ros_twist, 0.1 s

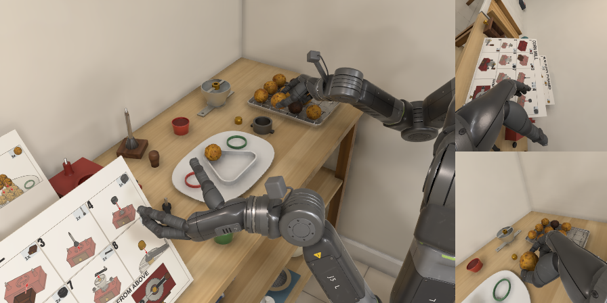R 512 -180 132, 71 29 -65, 38 -92 0, 25, tips 15 19 124, 15 73 125, 6 44 63, -10 41 57, -22 41 52. L 433 386 270, 97 -20 14, -24 -90 37, 96, tips 15 12 123, 21 -106 124, 4 -106 125, -13 -107 122, -28 -104 102. Base. Camera 45 801 772, 44 -66 -61, -84 -54 -1

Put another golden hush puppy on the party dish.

right_twist: {linear: {x: 0.053, y: 0.231, z: -0.035}, angular: {x: 0.03, y: 0.01, z: -0.14}}
right_gripper: {position: 0.010}
right_thumb: {thumb_x: 0.000, thumb_y: 0.000, thumb_z: 0.000}
right_index: {index_x: 0.000, index_y: 0.000, index_z: 0.000}
right_middle: {middle_x: 0.000, middle_y: 0.000, middle_z: 0.000}
right_ring: {ring_x: 0.000, ring_y: 0.000, ring_z: 0.000}
right_little: {little_x: 0.000, little_y: 0.000, little_z: 0.000}
left_twist: {linear: {x: 0.001, y: 0.004, z: -0.002}, angular: {x: 0.00, y: 0.00, z: 0.00}}
left_gripper: {position: 0.096}
left_thumb: {thumb_x: 0.000, thumb_y: 0.000, thumb_z: 0.000}
left_index: {index_x: 0.000, index_y: 0.000, index_z: 0.000}
left_middle: {middle_x: 0.000, middle_y: 0.000, middle_z: 0.000}
left_ring: {ring_x: 0.000, ring_y: 0.000, ring_z: 0.000}
left_little: {little_x: 0.000, little_y: 0.000, little_z: 0.000}
cmd_vel: {linear: {x: 0.000, y: 0.000}, angular: {z: 0.00}}
